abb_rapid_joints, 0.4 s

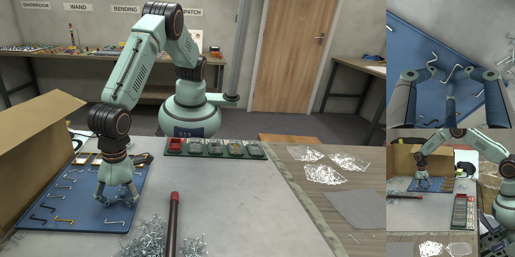R joints 17 42 80 4 48 -20, 533 -178 4, 0 0 -100, 100 0 0, 18, tips 0 -17 133, 14 9 133, -14 9 133. Torso joints 168. Base. Camera 1017 14 488, -89 1 -45, -1 100 4
MoveAbsJ [17.4,41.9,80.3,4.2,47.6,-20.2], vmax, fine, tool0;
g_MoveTo 17.5;
Set_thumb [0.0,-16.9,132.8];
Set_index [14.3,8.7,132.7];
Set_middle [-14.2,8.7,132.8];
Set_torso [167.7];
Set_base [0.0,0.0,0.0];

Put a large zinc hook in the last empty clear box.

g_MoveTo 0.6;
Set_thumb [0.0,-7.9,132.8];
Set_index [7.0,4.0,132.8];
Set_middle [-6.3,3.6,132.8];
